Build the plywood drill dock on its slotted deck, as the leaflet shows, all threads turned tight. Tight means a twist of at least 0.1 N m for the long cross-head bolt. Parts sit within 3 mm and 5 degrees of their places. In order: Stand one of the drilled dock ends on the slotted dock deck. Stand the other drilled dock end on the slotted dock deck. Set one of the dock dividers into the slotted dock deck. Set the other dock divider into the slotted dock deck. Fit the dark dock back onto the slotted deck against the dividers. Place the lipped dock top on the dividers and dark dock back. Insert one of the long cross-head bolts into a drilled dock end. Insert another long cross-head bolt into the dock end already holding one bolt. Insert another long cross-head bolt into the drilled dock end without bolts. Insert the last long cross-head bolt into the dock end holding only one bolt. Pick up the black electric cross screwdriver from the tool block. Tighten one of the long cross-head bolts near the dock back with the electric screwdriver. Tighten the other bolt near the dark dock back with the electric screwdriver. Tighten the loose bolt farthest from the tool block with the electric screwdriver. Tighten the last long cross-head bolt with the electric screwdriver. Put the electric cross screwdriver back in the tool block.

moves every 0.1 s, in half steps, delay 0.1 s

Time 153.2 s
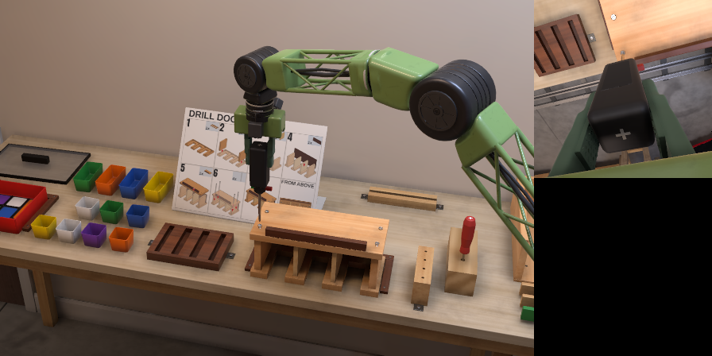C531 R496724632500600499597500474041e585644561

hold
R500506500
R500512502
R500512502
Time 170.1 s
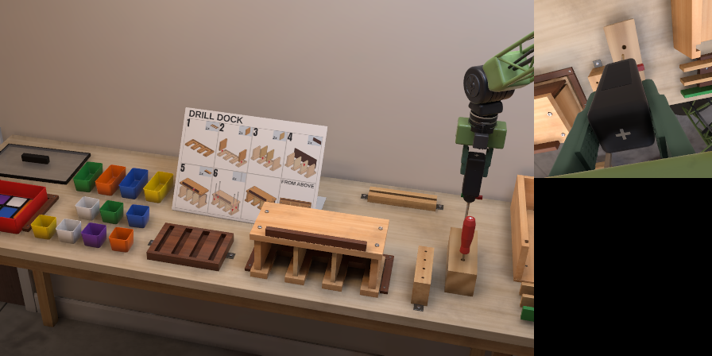C531 R629738641500600499597500476041e659605556

R504524501
R500510498
hold
hold
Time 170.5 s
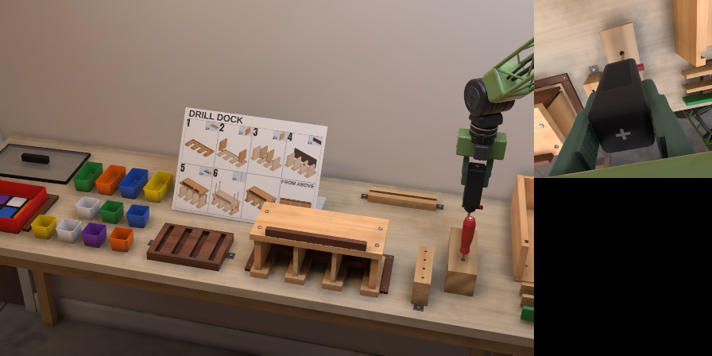C531 R629744641500600499597500476041e659607558

hold
R500504502500502502500
R502512502
R502518502
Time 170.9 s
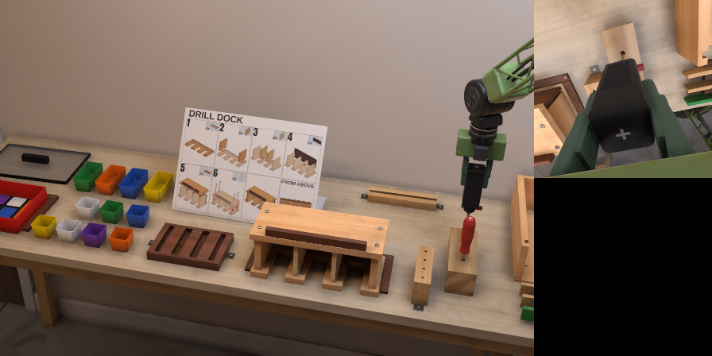C531 R629744642499600499597500475041e659607558

R500524500
R500538500
R500552500
R500554500
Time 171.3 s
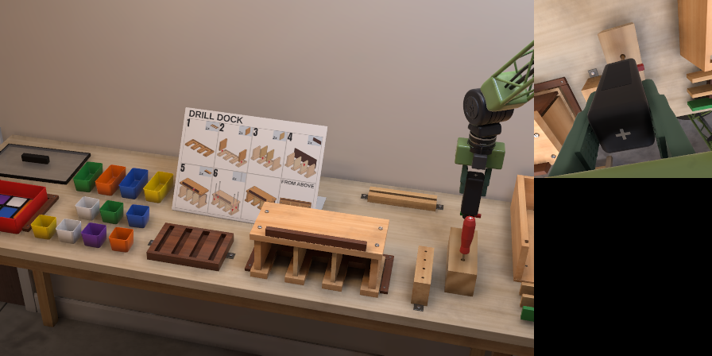C531 R630753642499600499597500475041e657610563

R500546500
R500530500
R500518500
hold
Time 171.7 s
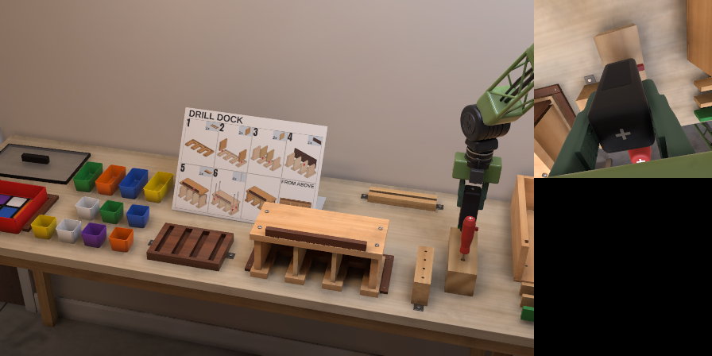C531 R630761642499600499597500475041e656613568

hold
hold
R500502500500500500517
hold
R500502500
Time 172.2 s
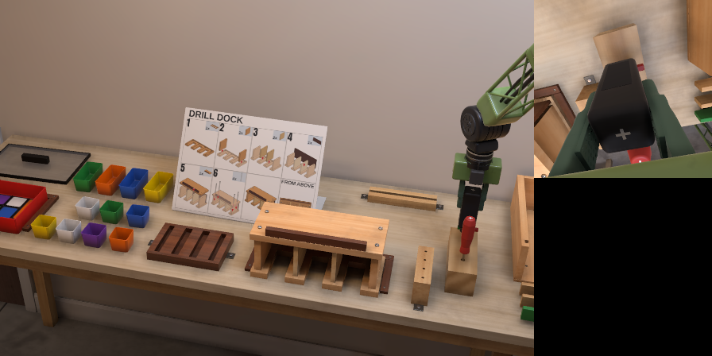C531 R630761642499600499597500475048e656613568

hold
R500496500500500500503
R500486500
R500466500500500500511
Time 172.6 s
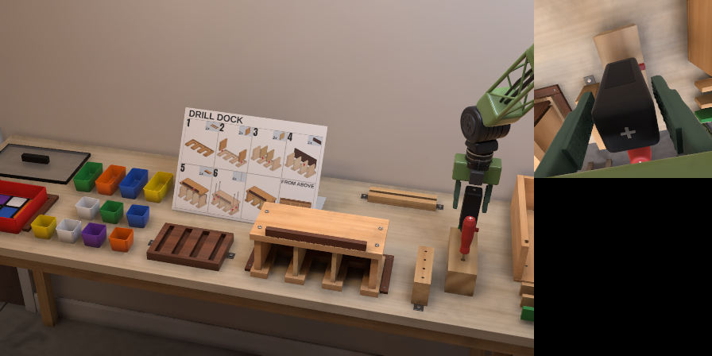C531 R630761642499600499597500475061e656613568

R500444500
R500422500500500500520
R500406500
R500404500500500500521
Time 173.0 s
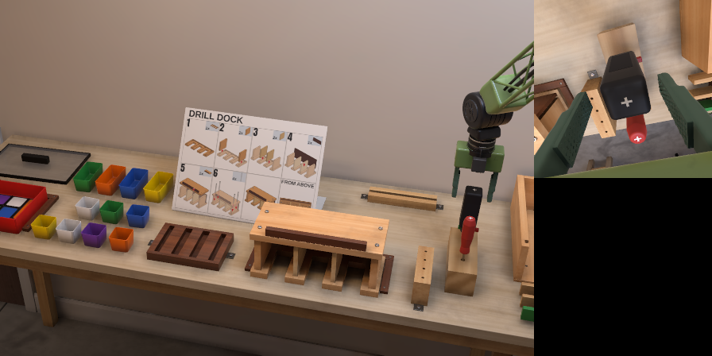C531 R630747642499600499597500475086e659607558

R500414500
R500436500500500500508
R500460500
R500480500
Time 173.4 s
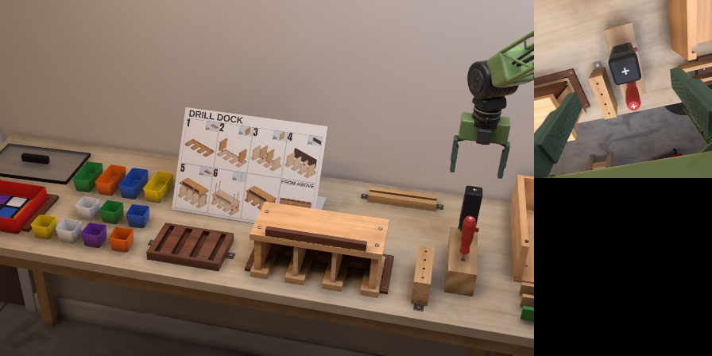C531 R630731642499600500597501475104e661603552

R500492502
R500498500
hold
hold
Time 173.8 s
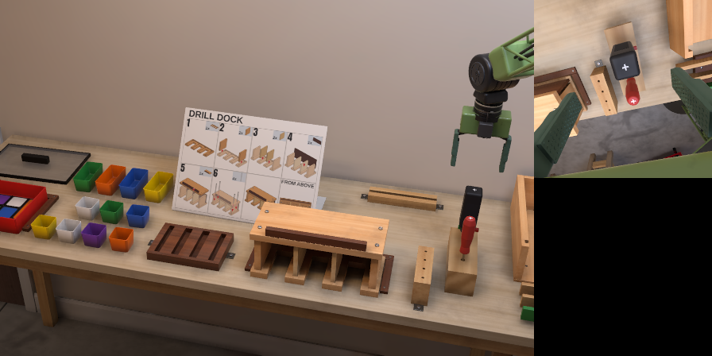C531 R630729642499600499597500475104e662602550

hold
hold
hold
hold
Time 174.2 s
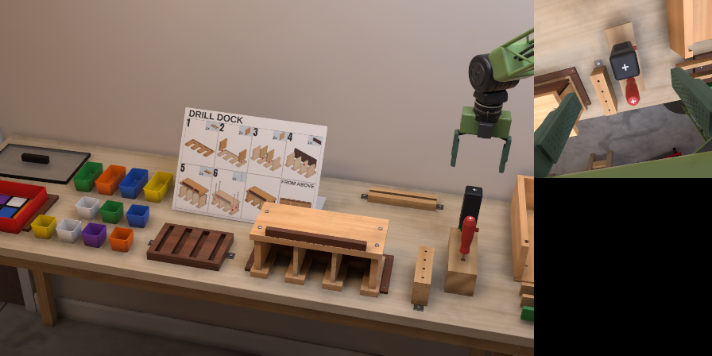C531 R630729642499600499597500475104e662602550

hold
hold
hold
hold
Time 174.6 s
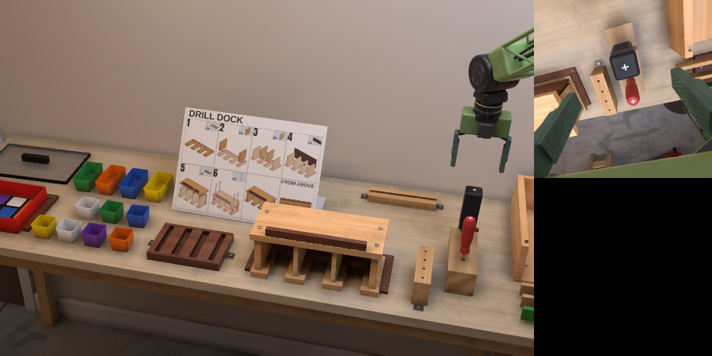C531 R630729642499600499597500475104e662602550

done
